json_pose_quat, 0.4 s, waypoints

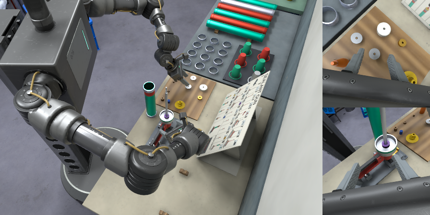R 466 -121 154, -46 65 -60, 82 57 0, 76. L 545 229 71, 57 5 -82, 9 -100 0, 53. Base. Camera 472 -694 1109, -4 58 -82, 100 4 -2
{"right": {"position": [0.466, -0.121, 0.154], "rotation": [0.395, -0.415, -0.793, -0.206], "gripper": 0.076}, "left": {"position": [0.545, 0.229, 0.071], "rotation": [0.015, -0.953, -0.042, -0.301], "gripper": 0.053}, "base": [0.000, 0.000, 0.000]}

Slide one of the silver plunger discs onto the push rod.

{"right": {"position": [0.465, -0.121, 0.154]}, "left": {"position": [0.562, 0.231, 0.024], "rotation": [0.011, -0.952, -0.040, -0.303]}}
